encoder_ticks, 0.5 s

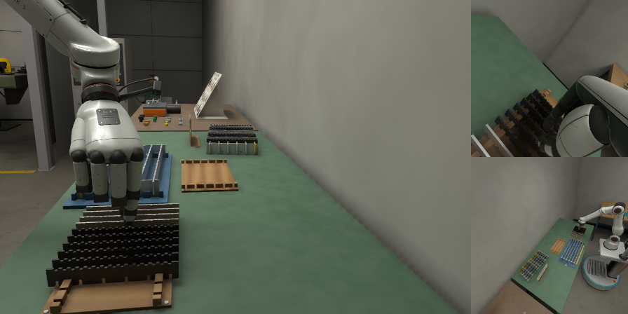R joints 18 9 124 -66 51 92, 499 -258 84, 0 0 -100, 10 -99 0, 1, tips 21 49 177, 22 82 178, 9 62 106, -14 57 94, -30 56 85. Torso joints 524. Base. Camera 482 -863 344, 33 91 -26, 94 -34 2
2247,2153,3456,1295,2629,3090,1,21,49,177,22,82,178,9,62,106,-14,57,94,-30,56,85,524,0,0,2048

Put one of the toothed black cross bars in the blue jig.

2332,2209,3390,1301,2676,3102,2,21,49,177,22,83,178,9,61,106,-14,57,94,-29,56,85,524,0,0,2048
